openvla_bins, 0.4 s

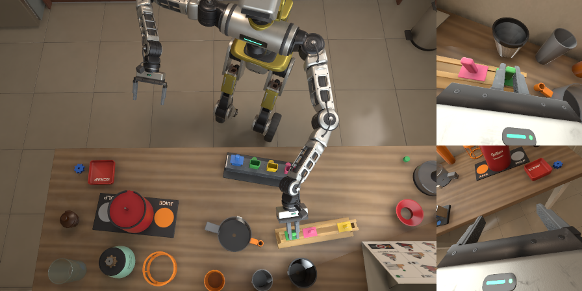R -294 -194 1450, -15 93 32, -98 -19 8, 110. L 292 349 1330, 13 95 28, -99 14 -4, 17. Base. Camera 2288, -1 -34 -94

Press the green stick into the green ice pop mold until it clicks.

128 128 128 128 128 128 255 127 116 95 128 128 128 19 128 128 128
